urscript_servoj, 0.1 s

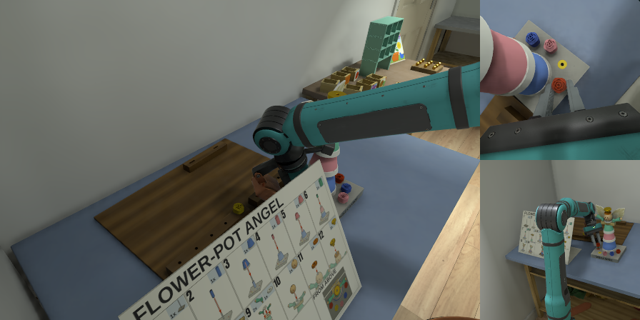R joints -15 7 110 -18 86 -36, 606 72 61, -27 -40 -88, -82 57 0, 24. Base. Camera 309 607 586, 59 -56 -58, -68 -73 1
servoj([-0.2582, 0.1167, 1.9184, -0.3186, 1.5022, -0.6254])
rq_move(199)
set_base([0.000, 0.000, 0.0000])

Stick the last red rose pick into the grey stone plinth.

servoj([-0.2586, 0.1211, 1.9291, -0.3185, 1.4880, -0.6205])
rq_move(212)
set_base([0.000, 0.000, 0.0001])
